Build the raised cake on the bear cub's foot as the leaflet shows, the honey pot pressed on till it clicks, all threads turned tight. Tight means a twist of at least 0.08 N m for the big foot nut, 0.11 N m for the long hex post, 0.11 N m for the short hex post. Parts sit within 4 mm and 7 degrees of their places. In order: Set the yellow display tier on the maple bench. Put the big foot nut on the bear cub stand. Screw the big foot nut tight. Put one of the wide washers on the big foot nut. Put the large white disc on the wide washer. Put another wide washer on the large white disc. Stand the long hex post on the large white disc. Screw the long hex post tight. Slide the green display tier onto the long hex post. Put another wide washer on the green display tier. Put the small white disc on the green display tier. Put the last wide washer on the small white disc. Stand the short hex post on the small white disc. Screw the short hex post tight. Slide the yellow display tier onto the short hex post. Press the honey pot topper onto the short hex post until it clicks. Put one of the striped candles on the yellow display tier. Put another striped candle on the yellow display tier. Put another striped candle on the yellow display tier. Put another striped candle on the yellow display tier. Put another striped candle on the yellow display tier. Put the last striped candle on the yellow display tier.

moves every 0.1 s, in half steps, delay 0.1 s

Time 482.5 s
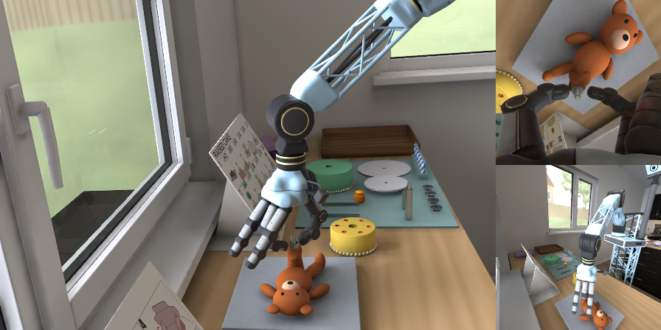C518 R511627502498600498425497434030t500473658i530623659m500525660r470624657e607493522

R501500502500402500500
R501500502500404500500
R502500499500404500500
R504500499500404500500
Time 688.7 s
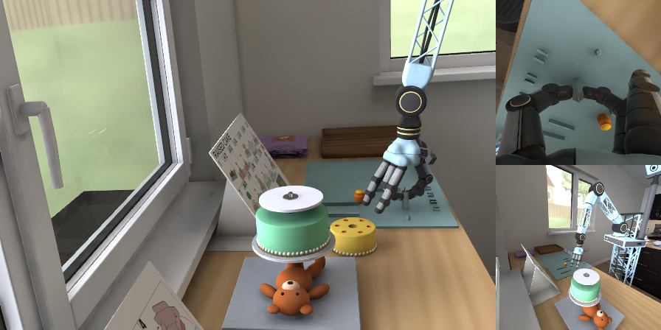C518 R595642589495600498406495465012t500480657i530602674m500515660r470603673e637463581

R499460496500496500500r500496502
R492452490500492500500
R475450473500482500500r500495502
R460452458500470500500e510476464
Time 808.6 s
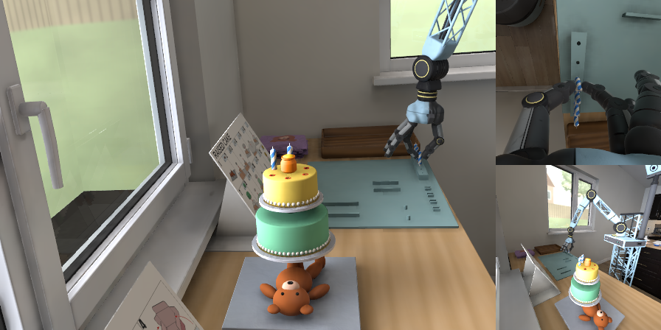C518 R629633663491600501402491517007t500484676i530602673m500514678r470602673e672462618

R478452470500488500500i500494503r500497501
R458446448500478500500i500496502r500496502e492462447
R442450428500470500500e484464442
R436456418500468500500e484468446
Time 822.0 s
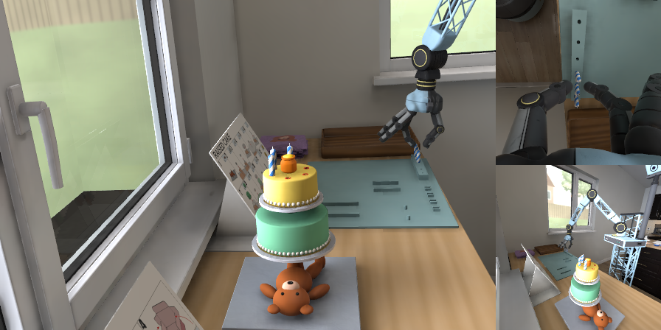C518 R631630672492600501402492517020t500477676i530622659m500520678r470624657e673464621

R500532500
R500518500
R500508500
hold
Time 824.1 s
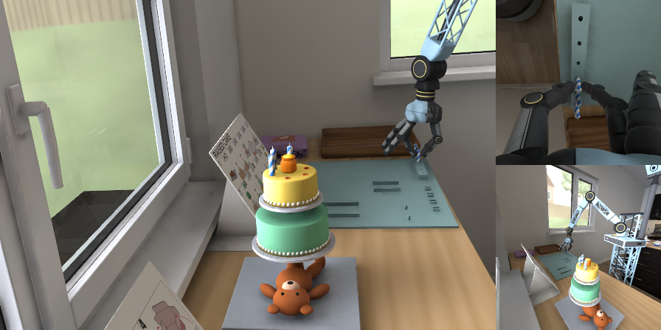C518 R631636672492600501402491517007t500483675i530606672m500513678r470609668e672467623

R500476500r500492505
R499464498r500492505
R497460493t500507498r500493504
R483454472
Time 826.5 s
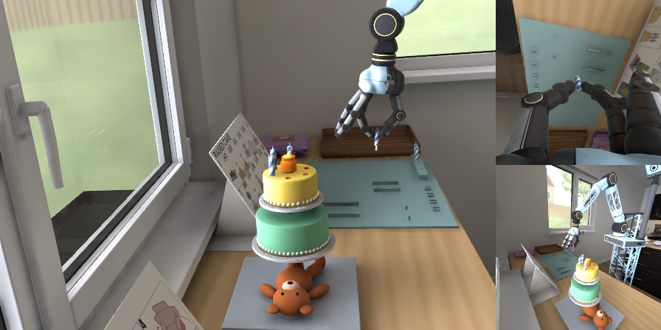C518 R574591588491600501401491505007t500483676i530603673m500513678r470597676e658440562

R441464414500496500500
R438464412500494500500e483504455
R440466412
R441464414498496501500
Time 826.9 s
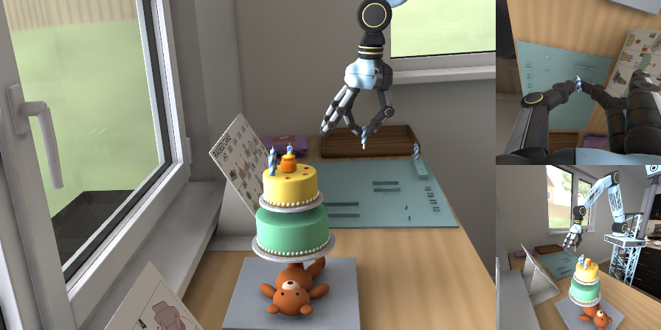C518 R562584570491600501400491502007t500483676i530603673m500513678r470597676e655441553

R441464414498496501500
R441464414500496500500
R440464412500496500500
R440464412500496500500
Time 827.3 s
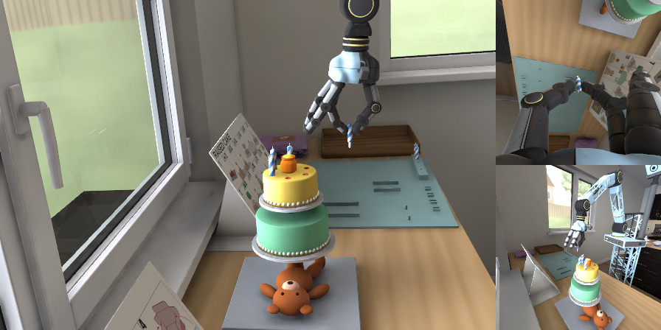C518 R550577551491600500400491499007t500483676i530603673m500513678r470597676e651443546

R441464414498496501500
R441464414498496501500
R441464414498496501500
R441466414501496502500
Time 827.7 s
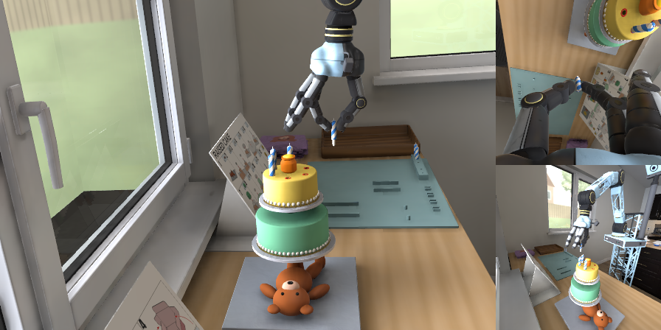C518 R537569533492600499400492497007t500483676i530603673m500513678r470597676e645447540

R441466414501496502500
R442466411500496500500
R440468412498496501500
R438476412498496501500
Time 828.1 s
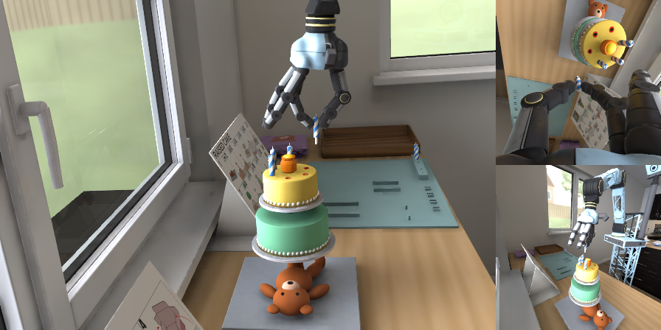C518 R525562515492600500401492494007t500483676i530603673m500513678r470597676e637454532

R438488412501496502500
R442512415501496502500
R450534427499496503500
R467548455
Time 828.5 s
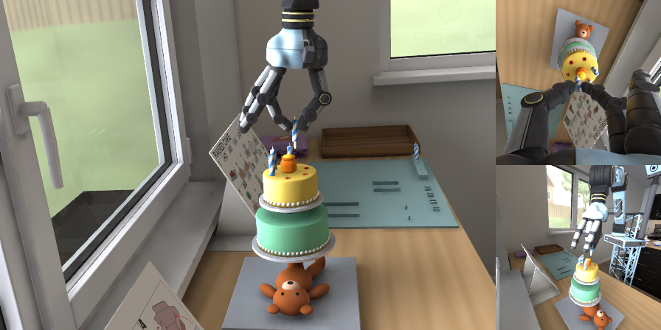C518 R513562497492600500401492491007t500483676i530603673m500513678r470597676e626465524

R486546482
R499530496
R503510501500500500500
hold
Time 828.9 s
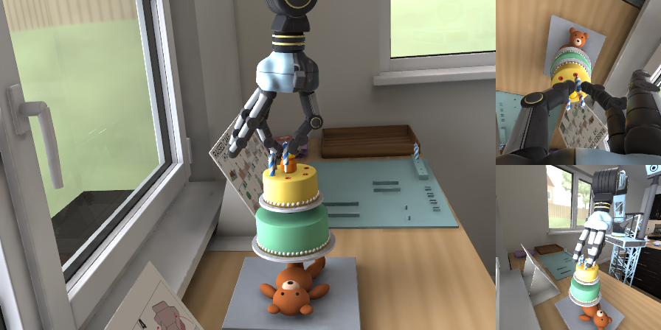C518 R510569493491600499401491490007t500483676i530603673m500513678r470597676e624468522

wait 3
R500500500
hold
hold
R499506503499500496500
R500514504499500492500
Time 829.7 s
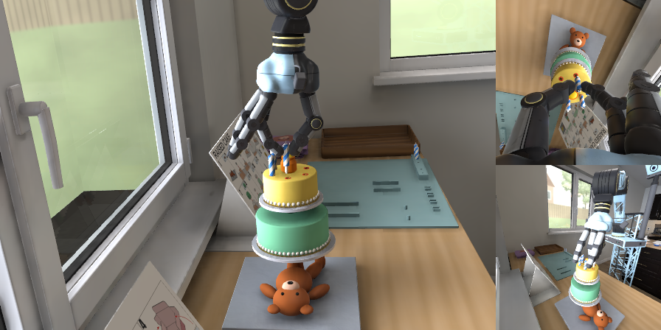C518 R510569493491600499401491490007t500483676i530603673m500513678r470597676e623469522

R500518504
R498516501
R502514499
R501518502
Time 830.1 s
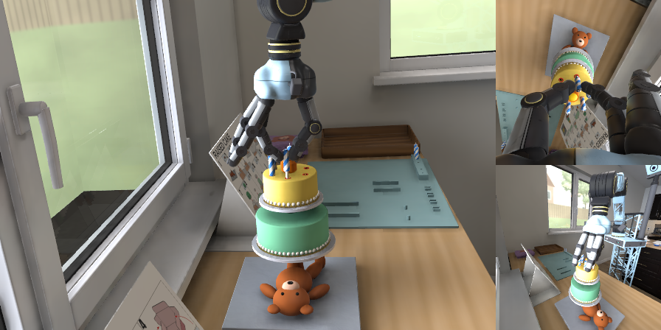C518 R510573493495600499401495490007t500483676i530603673m500513678r470597676e621472522

R501520502
R501516502
R500508500
hold
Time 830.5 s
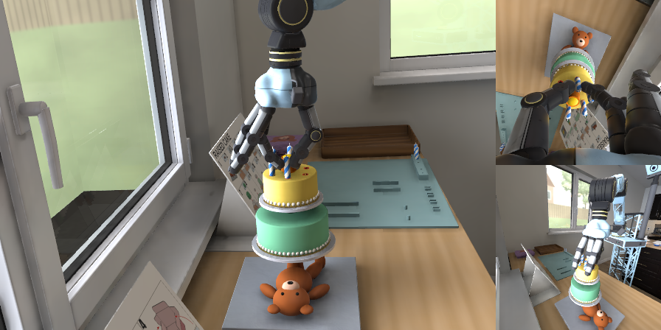C518 R510576493495600499401495490007t500483676i530603673m500513678r470597676e620473522

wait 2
Rt500504498i500503498m500494498
Rt500501500i500501500m500499500
Rt500499500m500501500
Rt500499500
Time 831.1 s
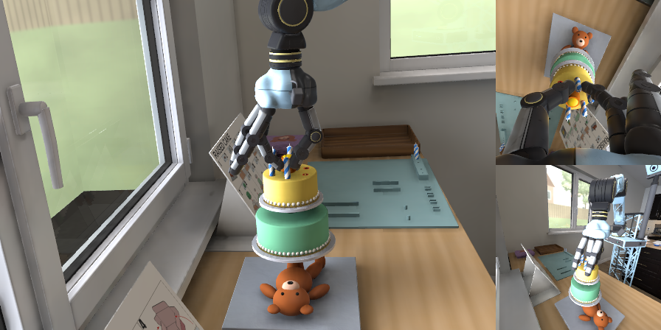C518 R510576493495600499401495490009t500482676i530603674m500515678r470597676e620473522

Rt500499500m500501500
Rt500498500m500501500r500502499
Rt500495500i500503498m500506500r500505497
Rt500494500i500512492r500515491
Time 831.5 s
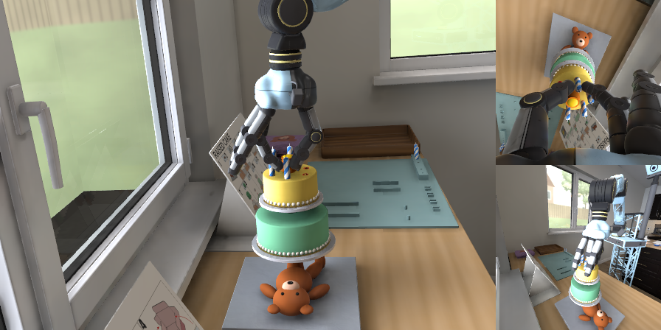C518 R510576493495600499401495490013t500480676i530604673m500516678r470599675e620473522

Rt500497500i500513491m500504500r500516490
Ri500511492r500516489
Ri500507495r500514489
Rr500511492
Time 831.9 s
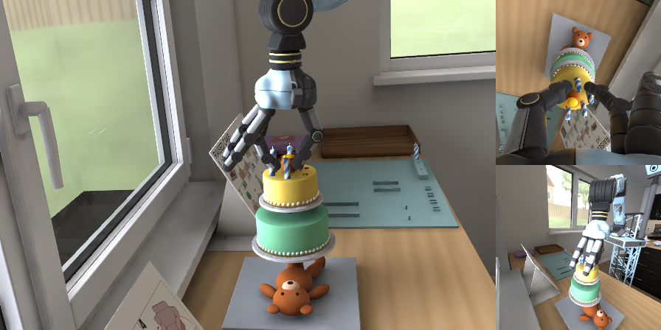C518 R510576493495600499401495490021t500477676i530615665m500520678r470617663e620473522

Ri500505496
Ri500507494r500503497
Rr500501499
R501490502i500504496
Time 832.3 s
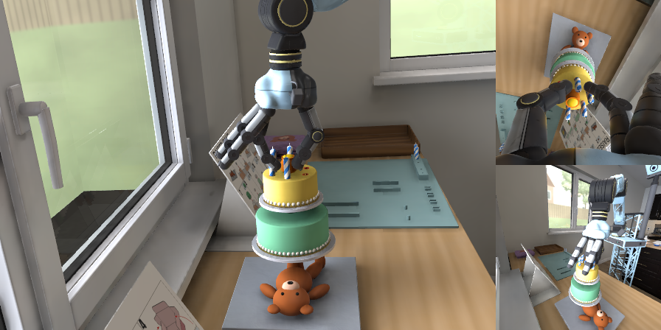C518 R510576493495600499401495490021t500477676i530623659m500520678r470624658e620473522

R503472501
R503448501
R502430499i500504496
R512434519i500503497
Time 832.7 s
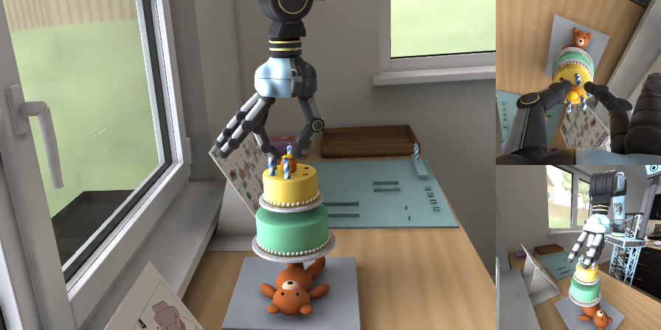C518 R510567493495600499401495490020t500477676i530621660m500520678r470625657e622470523

R533458552500502500500
R553482580500504500500
R561494592500504500500
R563500591500504500500i500503497
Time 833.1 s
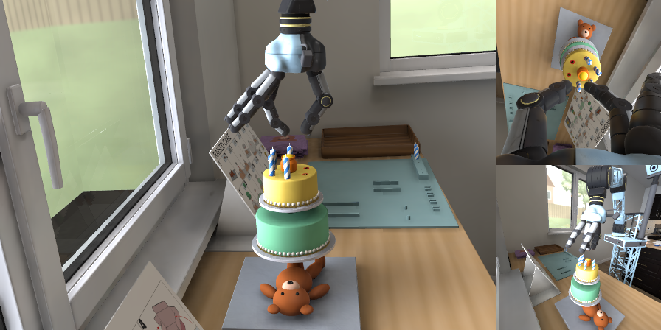C518 R519562507494600499400494492020t500477676i530620661m500520678r470625657e632459530

R562508594
R562514594502504499500
R561522592501504497500i500503497
R560528588499504498500i500503497
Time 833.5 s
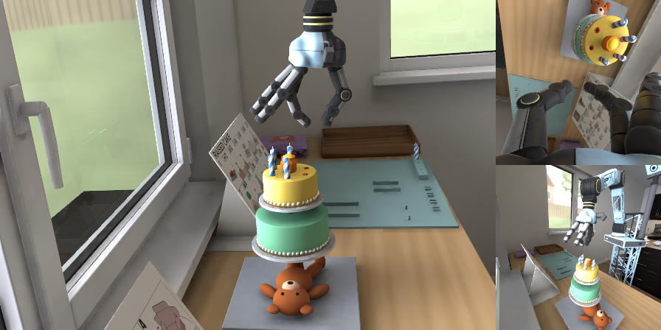C518 R532565526494600499400494495020t500477676i530618663m500520678r470625657e642449538

R561532590500504500500i500506494
R561532590500504500500
R560532588502504499500
R559532591502504499500
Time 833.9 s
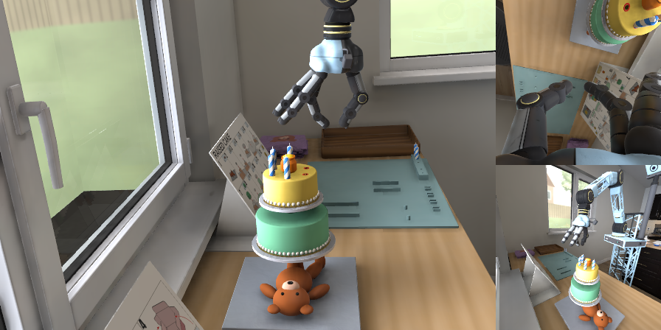C518 R544571545494600499400494497020t500477676i530619662m500520678r470625657e649444546

R559532591500504500500
R561530590500504500500
R561532590500504500500
R561532590502504499500
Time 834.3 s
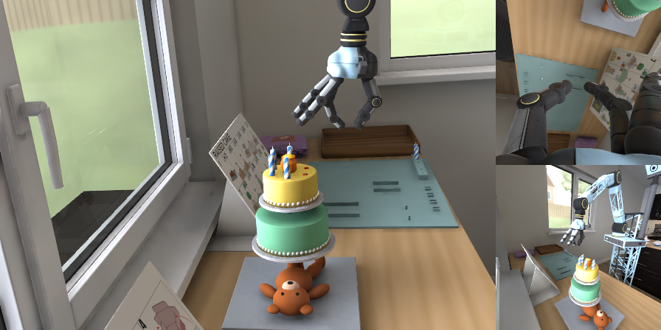C518 R556578563493600499400493500020t500477676i530619662m500520678r470625657e655441553

R559532591502504499500
R561532590500504500500
R560532588500504500500
R561532590500504500500
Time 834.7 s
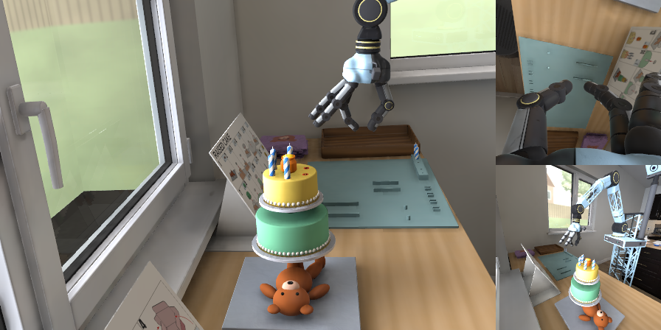C518 R568585582493600500400493503020t500477676i530619662m500520678r470625657e659440560

R559532591500504500500
R559532591502504499500
R561532590502504499500
R561532590500504500500
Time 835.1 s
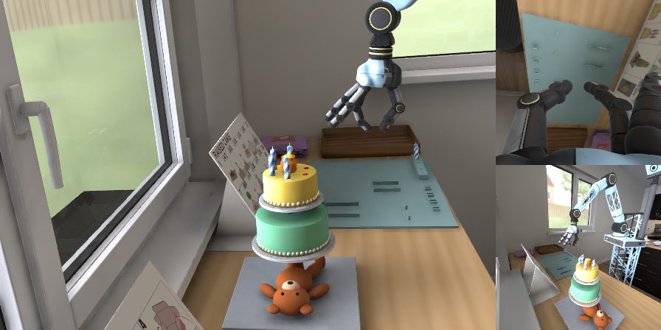C518 R580591601493600500400493506020t500477676i530619662m500520678r470625657e661441569

R561534590500504500500
R561532590502504499500e507508540
R560532588503504501500e507510540
R560532588501504502500
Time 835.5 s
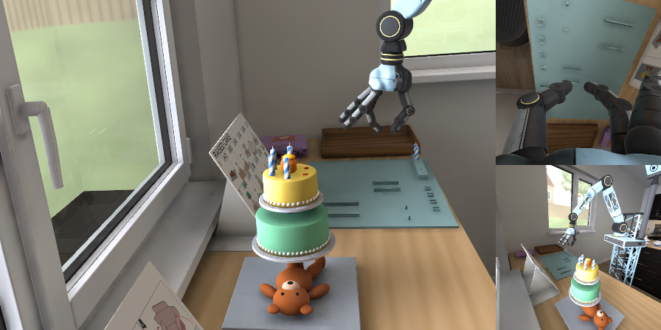C518 R592598619492600500401492508020t500477676i530619662m500520678r470625657e663443578

R561534592500504500500
R561532592500504500500
R560530588502504499500
R560532588502504499500
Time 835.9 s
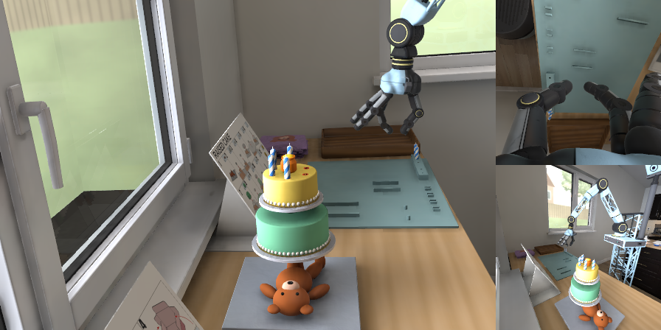C518 R605605638492600500401492511020t500477676i530619662m500520678r470625657e666446590

R558532589501504502500
R561532590501506502500
R561532590
R560532588502504499500
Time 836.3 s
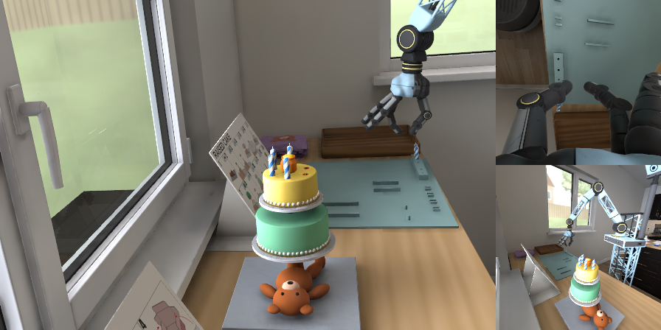C518 R617612657492600501401492514020t500477676i530619662m500520678r470625657e670451603

R559532591502504499500
R561532590
R559534586501504502500
R548538569
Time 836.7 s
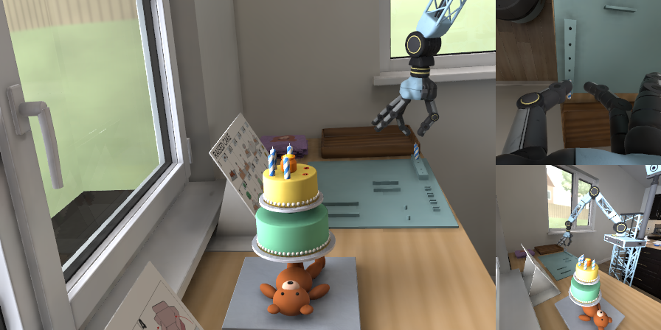C518 R629619676492600501402492516020t500477676i530619662m500520678r470625657e675458616

R531544542
R511536517502502499500
R502518506
hold
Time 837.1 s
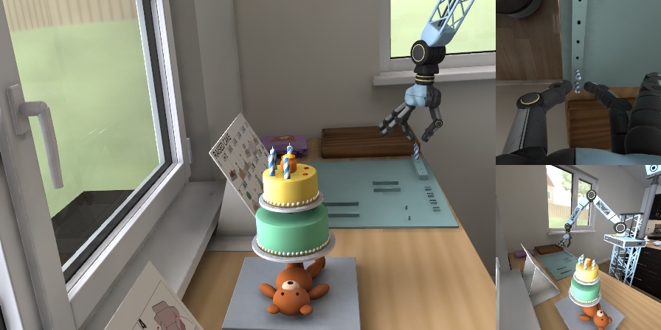C518 R633626681492600501402491518020t500477676i530619662m500520678r470625657e676464622

hold
hold
hold
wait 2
R497518497
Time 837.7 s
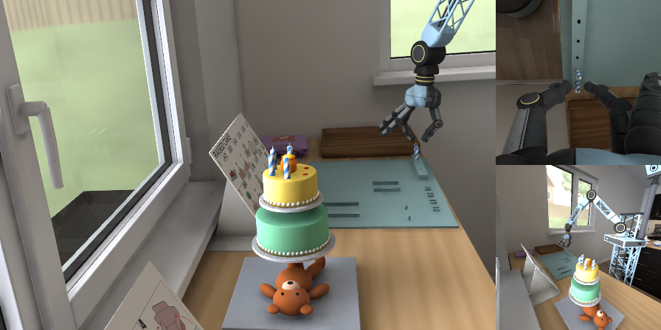C518 R633625681492600502402491518020t500477676i530619662m500520678r470625657e676464622

R494534496
R495544498
R498542501
R502532499
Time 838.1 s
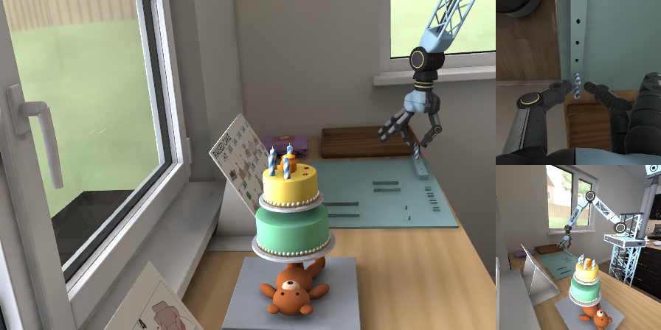C518 R632632681492600501402492518020t500477676i530619662m500520678r470625657e674468625

R500520500
hold
R499502498
R502500499
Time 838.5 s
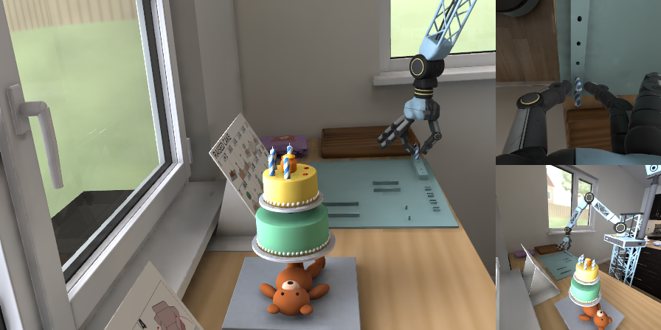C518 R632636681492600501402491518020t500477676i530619662m500520678r470625657e673470626

hold
hold
hold
Rt500504500m500496500
Rt500505500m500494500
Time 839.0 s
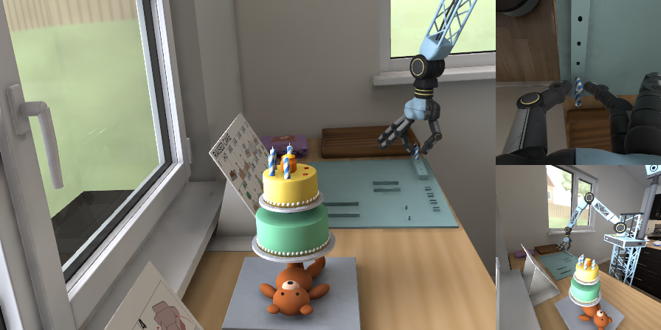C518 R632636681492600502402491518019t500477676i530619662m500520678r470625657e673470626

Rt500505500
Rt500505500m500494500
Rt500505500m500494500
Rt500501500m500498499
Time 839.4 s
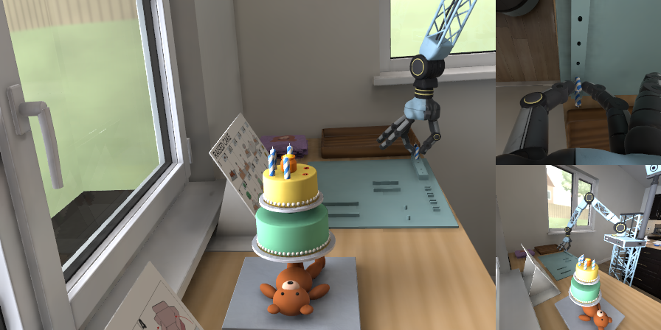C518 R632636681492600502402491518009t500482676i530619662m500515679r470625657e673470626

Rt500503499i500505496m500494497r500498502
Rt500506497i500501499m500489495r500493506
Rt500508496i500496503m500487494
Ri500492506m500488495r500492506
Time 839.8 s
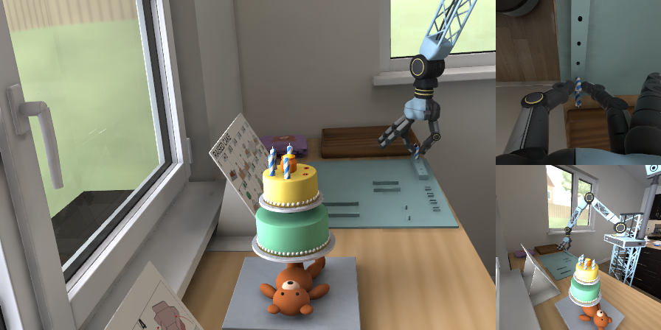C518 R632636681492600502402491518008t500483676i530617663m500514678r470620661e673470626

Rt500508497i500493505m500487495r500492506
Ri500496502r500492506
Ri500499500r500492505
Rr500492505
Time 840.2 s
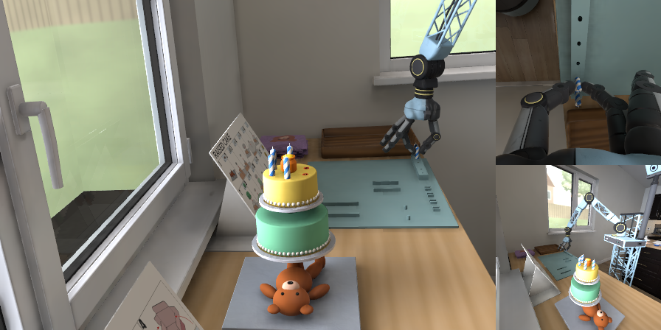C518 R632636681492600502402491518007t500483676i530604672m500513678r470611668e673470626

Ri500504498r500492505
R500494500r500492505
R500482500r500492505
R499468498
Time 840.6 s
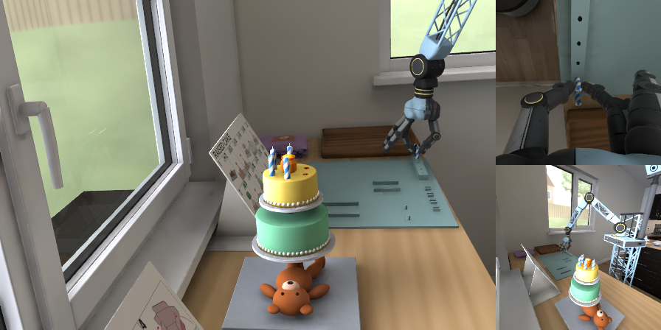C518 R632635681492600502402491518007t500483676i530607671m500513678r470601674e674469626

R499460496i500499500
R488456481500504500500
R470454456500512500500i500497501
R455456427500520500500i500495503r500500499
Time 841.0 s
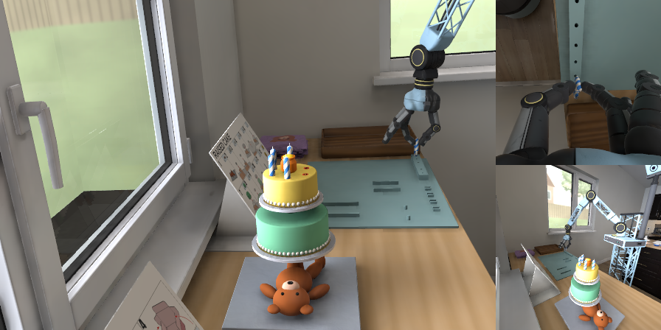C518 R630626677491600502403491521007t500483676i530606671m500513678r470598676e673462619

R445460412500524500500i500494503
R443464408500526500500i500494503
R441468407498526501500r500497501
R440468405497526499500i500496502e452470416
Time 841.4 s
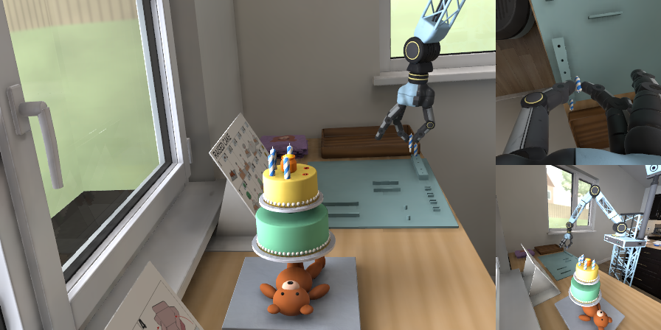C518 R618618658491600504408490539007t500483676i530599675m500513678r470597675e666454603

R442468405497526499500e453472411
R440466405500526500500e461474410
R442468407500526500500
R443468408500524500500
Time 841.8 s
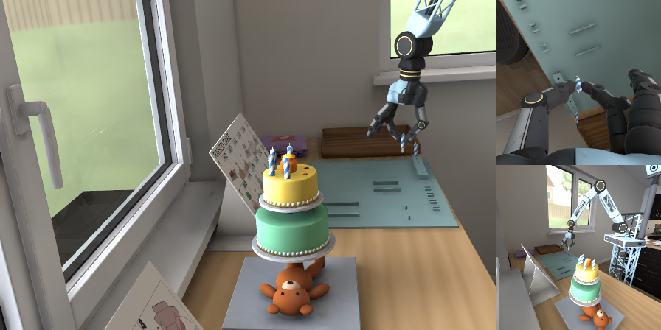C518 R607611639492600505418490556007t500483676i530596676m500513678r470595676e658448585

R442468407497524499500
R440468405497526499500
R440468405500526500500
R440468407500526500500
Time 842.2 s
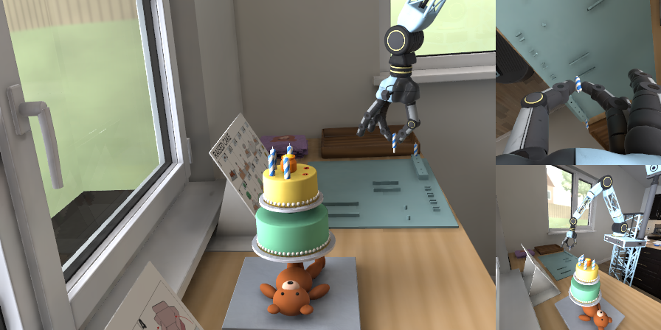C518 R595605619493600506429491570007t500483676i530596676m500513678r470595676e653445567

R442468407500526500500
R440468407499526498500
R441468407500526500500
R442466407498526501500
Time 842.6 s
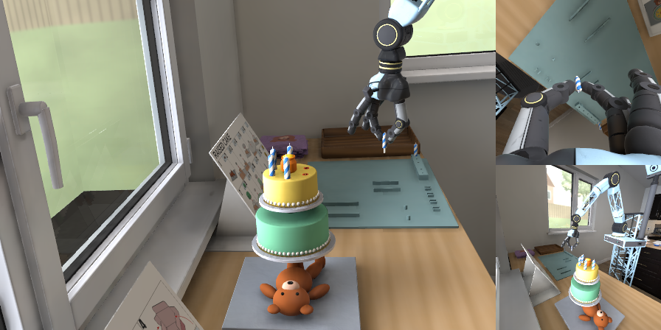C518 R583598600495600508444491582007t500483676i530596676m500513678r470595676e651443551

R442466407498524501500
R442468407500524500500
R440470407500526500500
R442468407499526498500
